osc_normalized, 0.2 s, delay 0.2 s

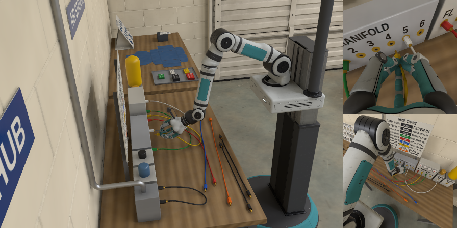R 700 4 62, 80 -22 -55, -59 -30 -74, 7, tips 0 -11 141, 11 -5 143, 9 7 142, -9 7 142, -10 -5 143. Base. Camera 804 1659 1118, -9 -87 -49, -99 13 -5

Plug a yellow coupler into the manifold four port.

[0.053, 0.006, 0.013, 0.006, -0.076, 0.021, 0.82, 0.000, 0.000, 0.000, 0.000, 0.000, 0.000, 0.000, 0.000, 0.000, 0.000, 0.000, 0.000, 0.000, 0.000, 0.000, 0.000, 0.000, 0.000]
